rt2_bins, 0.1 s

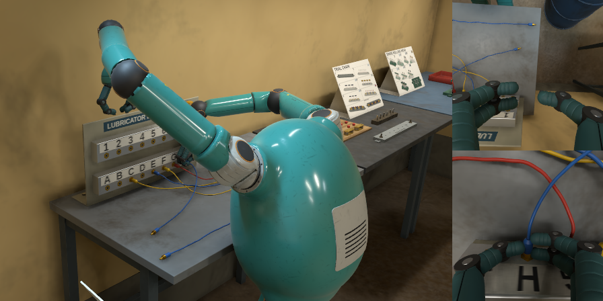R 585 -167 60, 22 3 -98, -14 99 0, 6, tips 0 -12 129, 12 12 130, -12 11 131. L 439 268 385, -13 1 -99, 1 100 1, 24, tips 0 22 129, 12 -20 130, -12 -20 130. Base. Camera -756 1201 861, 60 -72 -36, -75 -65 5

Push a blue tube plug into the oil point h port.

0 128 128 128 128 128 128 212 128 127 128 128 129 128 128 129 128 128 128 128 128 128 128 207 128 128 128 128 128 128 128 128 128 128 128 128
